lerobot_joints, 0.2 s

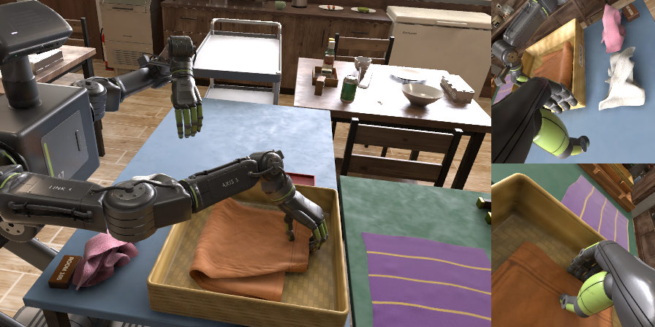R joints 90 4 -89 51 59 -67 55, 680 -7 29, 0 0 -100, 100 -4 0, 33, tips 15 23 125, 21 71 125, 4 71 126, -12 72 122, -28 74 109. L joints 77 75 -42 129 116 -83 -7, 315 219 169, 0 1 -100, -41 91 1, 52, tips 15 -14 124, 21 -80 125, 4 -80 125, -12 -81 122, -28 -83 109. Torso joints 243. Base. Camera 625 -737 667, -11 85 -52, 99 16 5
{"right_j1.pos": 89.9, "right_j2.pos": 3.7, "right_j3.pos": -88.8, "right_j4.pos": 50.5, "right_j5.pos": 59.4, "right_j6.pos": -67.3, "right_j7.pos": 54.7, "right_grip.pos": 35, "right_thumb_x.pos": 14.9, "right_thumb_y.pos": 22.7, "right_thumb_z.pos": 124.7, "right_index_x.pos": 21.1, "right_index_y.pos": 70.9, "right_index_z.pos": 125.2, "right_middle_x.pos": 4.0, "right_middle_y.pos": 71.5, "right_middle_z.pos": 125.6, "right_ring_x.pos": -12.3, "right_ring_y.pos": 71.8, "right_ring_z.pos": 121.7, "right_little_x.pos": -27.7, "right_little_y.pos": 73.8, "right_little_z.pos": 109.1, "left_j1.pos": 77.3, "left_j2.pos": 74.6, "left_j3.pos": -41.6, "left_j4.pos": 128.7, "left_j5.pos": 116.1, "left_j6.pos": -83.4, "left_j7.pos": -6.6, "left_grip.pos": 54, "left_thumb_x.pos": 14.9, "left_thumb_y.pos": -13.7, "left_thumb_z.pos": 124.1, "left_index_x.pos": 21.1, "left_index_y.pos": -80.1, "left_index_z.pos": 125.5, "left_middle_x.pos": 4.3, "left_middle_y.pos": -80.5, "left_middle_z.pos": 125.2, "left_ring_x.pos": -12.2, "left_ring_y.pos": -81.3, "left_ring_z.pos": 121.7, "left_little_x.pos": -27.6, "left_little_y.pos": -83.0, "left_little_z.pos": 109.2, "t1.pos": 243.0, "forward.pos": 0.0, "left.pos": 0.0, "turn_left.pos": 0.0}

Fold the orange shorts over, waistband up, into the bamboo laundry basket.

{"right_j1.pos": 89.5, "right_j2.pos": 3.6, "right_j3.pos": -88.9, "right_j4.pos": 50.4, "right_j5.pos": 59.2, "right_j6.pos": -67.0, "right_j7.pos": 54.7, "right_grip.pos": 35, "right_thumb_x.pos": 15.0, "right_thumb_y.pos": 22.3, "right_thumb_z.pos": 124.7, "right_index_x.pos": 21.1, "right_index_y.pos": 70.9, "right_index_z.pos": 125.5, "right_middle_x.pos": 4.1, "right_middle_y.pos": 71.8, "right_middle_z.pos": 125.3, "right_ring_x.pos": -12.3, "right_ring_y.pos": 72.4, "right_ring_z.pos": 121.7, "right_little_x.pos": -27.6, "right_little_y.pos": 74.3, "right_little_z.pos": 109.1, "left_j1.pos": 77.3, "left_j2.pos": 74.6, "left_j3.pos": -41.6, "left_j4.pos": 128.7, "left_j5.pos": 116.1, "left_j6.pos": -83.4, "left_j7.pos": -6.6, "left_grip.pos": 54, "left_thumb_x.pos": 15.0, "left_thumb_y.pos": -13.4, "left_thumb_z.pos": 124.0, "left_index_x.pos": 21.1, "left_index_y.pos": -79.9, "left_index_z.pos": 125.0, "left_middle_x.pos": 4.4, "left_middle_y.pos": -80.3, "left_middle_z.pos": 125.2, "left_ring_x.pos": -12.2, "left_ring_y.pos": -81.6, "left_ring_z.pos": 121.6, "left_little_x.pos": -27.9, "left_little_y.pos": -83.3, "left_little_z.pos": 109.0, "t1.pos": 243.0, "forward.pos": 0.0, "left.pos": 0.0, "turn_left.pos": 0.0}
